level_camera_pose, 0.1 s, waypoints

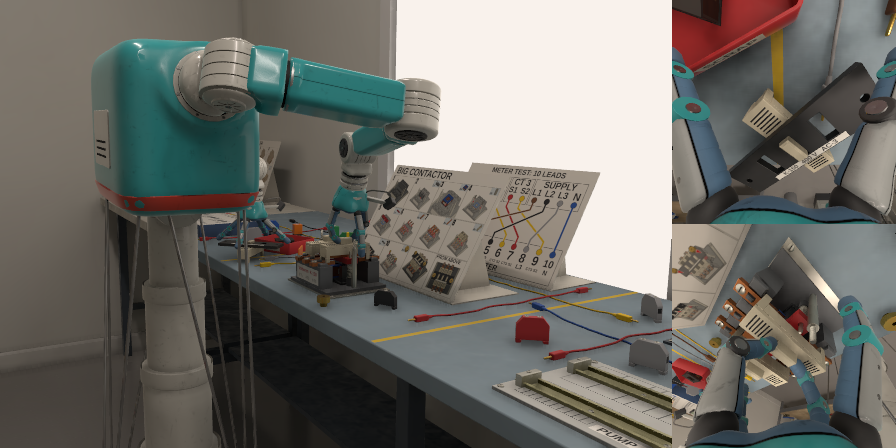R 23 263 1487, -12 96 24, -89 1 -47, 24, tips 0 -19 123, 76 0 122, 0 19 122, -75 0 122. L -230 345 1825, 1 100 1, 96 -1 -27, 126, tips 0 103 102, 102 0 102, 0 -102 102, -102 0 102. Base. Camera 381, 0 15 99, 100 0 0
R506566622488596524411501453024t500500500i500500500m500500500r500500500 L443586706501600501596499473126t500500500i500500500m500500500r500500500 B500500500

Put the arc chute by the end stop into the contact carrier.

R506567622488596525413501452010t500518490i500500499m500479489 L443586706501600501596499473125m500500499
